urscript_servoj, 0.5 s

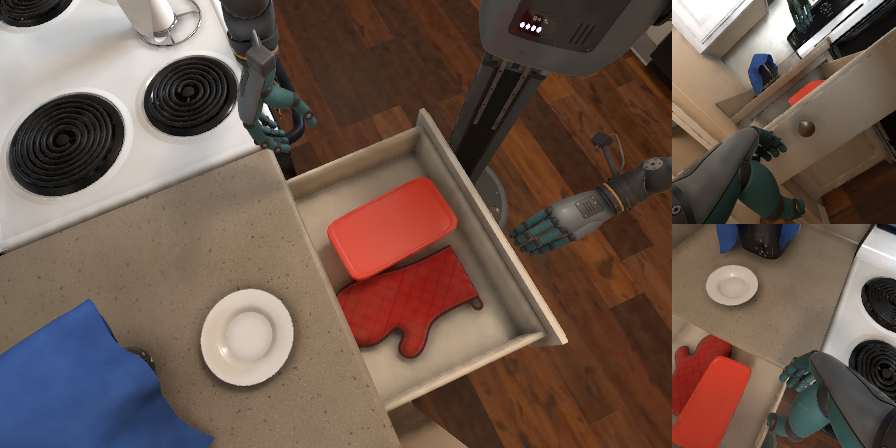R joints -5 77 26 117 86 -98 76, 348 -324 290, -14 56 -82, 62 -59 -51, 46, tips 15 16 125, 21 77 125, 4 77 126, -13 78 121, -28 80 109. L joints 37 75 -107 123 -80 -28 126, 279 130 65, 29 -30 -91, -65 64 -42, 70, tips 15 -5 125, 21 -89 126, 4 -89 125, -13 -90 122, -27 -90 109. Torso joints 747. Camera 642 -108 845, -29 -17 -94, -37 93 -5
servoj([-0.0925, 1.3426, 0.4482, 2.0374, 1.4969, -1.7045, 1.3240]) # right
rq_move(133) # right
set_thumb([0.015, 0.016, 0.125]) # right
set_index([0.021, 0.077, 0.125]) # right
set_middle([0.004, 0.077, 0.126]) # right
set_ring([-0.013, 0.078, 0.121]) # right
set_little([-0.028, 0.080, 0.109]) # right
servoj([0.6477, 1.3038, -1.8639, 2.1393, -1.3945, -0.4862, 2.2006]) # left
rq_move(70) # left
set_thumb([0.015, -0.005, 0.125]) # left
set_index([0.021, -0.089, 0.126]) # left
set_middle([0.004, -0.089, 0.125]) # left
set_ring([-0.013, -0.090, 0.122]) # left
set_little([-0.027, -0.090, 0.109]) # left
set_torso([0.747])

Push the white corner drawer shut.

servoj([-0.0934, 1.3418, 0.4480, 2.0357, 1.4959, -1.7039, 1.3216]) # right
set_index([0.021, 0.078, 0.125]) # right
set_ring([-0.012, 0.078, 0.122]) # right
servoj([0.6334, 1.2824, -1.8674, 2.1171, -1.4046, -0.5108, 2.1933]) # left
set_index([0.021, -0.090, 0.126]) # left
set_ring([-0.012, -0.090, 0.122]) # left
set_little([-0.027, -0.092, 0.109]) # left
